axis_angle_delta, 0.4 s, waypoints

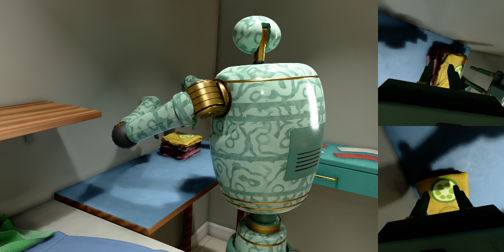R 616 -123 129, 1 0 -100, -93 -36 -1, 57. L 589 69 125, 43 -51 -75, 27 -72 64, 33. Base. Camera -727 926 566, 76 -60 -25, -61 -79 4

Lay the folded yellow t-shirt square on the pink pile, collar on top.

right position: -0.1 0.5 0.0; rotation: -0.09 -0.40 0.91 0.1; gripper: 6.0
left position: -0.3 0.6 0.3; rotation: 0.55 0.61 0.57 1.8; gripper: 3.7
base: 0.0 0.0 0.0
